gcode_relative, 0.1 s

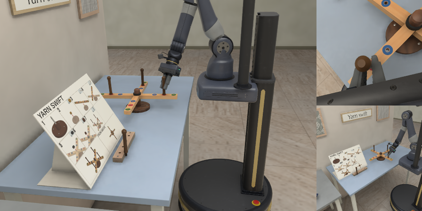R 340 166 128, 26 49 -83, 89 -46 1, 13. Base. Camera 19 1650 670, 21 -89 -39, -98 -22 -4

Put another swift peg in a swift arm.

G91 G1 X0.1 Y0.2 Z-1.2 A0.1 B0.2 C0.0 S3.0
